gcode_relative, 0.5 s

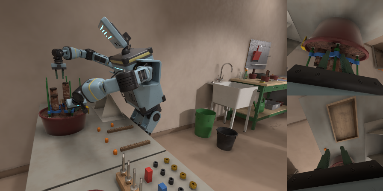R 552 -364 1071, 0 0 -100, -100 1 0, 34. L 513 108 925, 18 -69 -70, 97 25 0, 34. Base. Camera 607 1177 1301, -49 -83 -25, -87 50 4

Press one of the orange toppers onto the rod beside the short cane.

T2 G91 G1 X-21.1 Y39.7 Z14.1 A0.0 B0.0 C-1.5 S39.4
